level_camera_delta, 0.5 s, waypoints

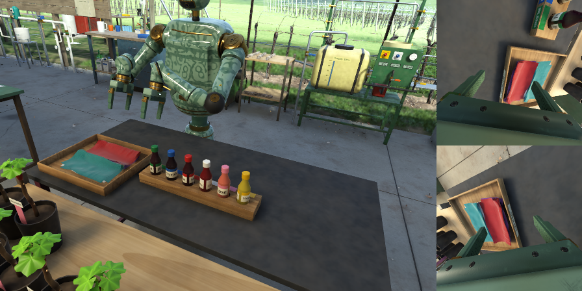R -455 482 1235, -16 94 -30, 44 34 83, 100. L -280 483 1142, -16 94 -30, -44 -34 -83, 100. Base. Camera 666, 3 48 88, 100 -5 0

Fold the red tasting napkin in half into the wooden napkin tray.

done
